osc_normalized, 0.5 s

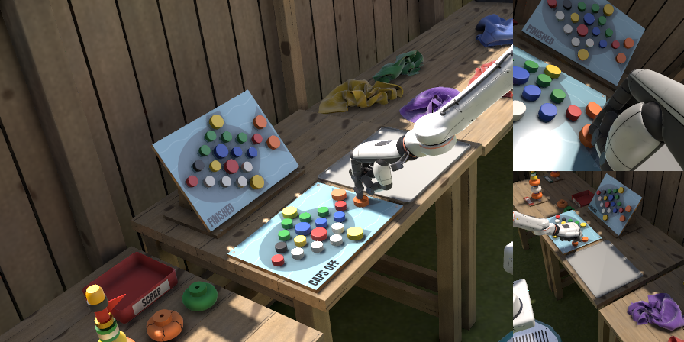R 522 315 863, 27 13 -95, 95 13 29, 0, tips 30 62 114, 24 68 177, 9 62 105, -14 57 94, -31 55 85. Base. Camera -575 1289 1764, 75 -46 -47, -58 -80 -16

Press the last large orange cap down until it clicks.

[0.041, -0.189, 0.457, 0.006, -0.012, -0.132, 1.00, 0.000, 0.000, 0.000, -0.001, -0.006, -0.006, 0.000, 0.000, 0.000, 0.000, 0.000, 0.000, 0.000, 0.000, 0.000, 0.000, 0.000, 0.000]
